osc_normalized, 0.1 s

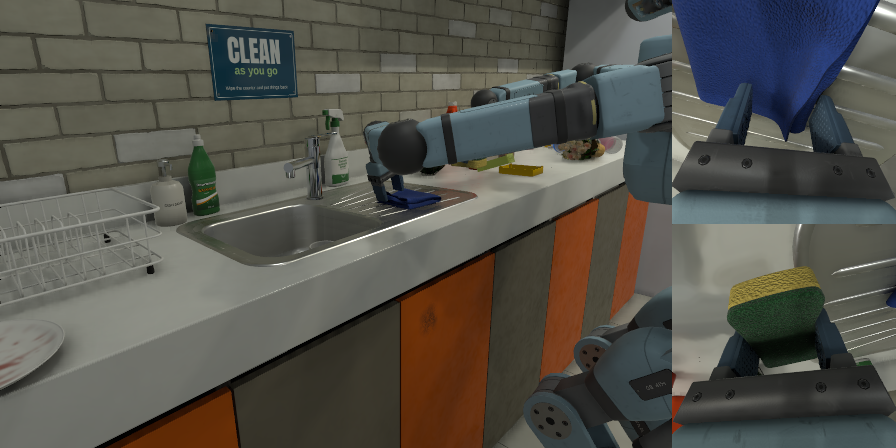R 612 -74 1023, 19 9 -98, 3 99 10, 55. L 688 221 958, -2 -28 -96, 7 96 -28, 60. Camera -126 1160 1228, 72 -64 -28, -67 -74 -4

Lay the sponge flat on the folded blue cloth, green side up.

[0.000, 0.000, 0.000, 0.000, 0.000, 0.000, -0.14, -0.002, 0.001, -0.003, 0.025, 0.000, 0.006, -0.28]
